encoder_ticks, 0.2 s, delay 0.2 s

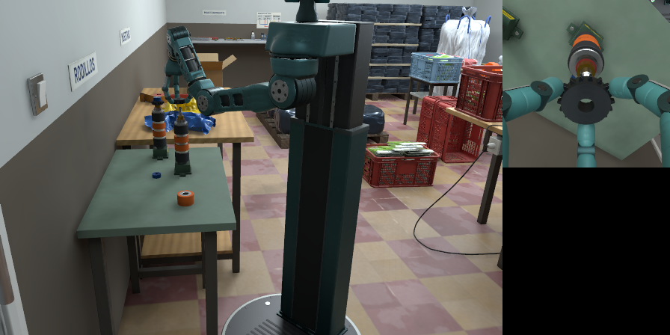R joints 90 69 77 -20 -109 -163, 46 -567 299, 0 1 -100, 50 87 0, 48, tips 0 -33 152, 28 16 152, -27 16 152. Torso joints 547. Base. Camera 1015 725 636, -68 -64 -36, -69 73 2
3069,2836,2922,1820,805,195,48,0,-33,152,28,16,152,-27,16,152,547,0,0,2048

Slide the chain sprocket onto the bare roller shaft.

3077,2808,2938,1826,818,196,34,0,-25,150,17,10,148,-16,9,149,547,0,0,2048
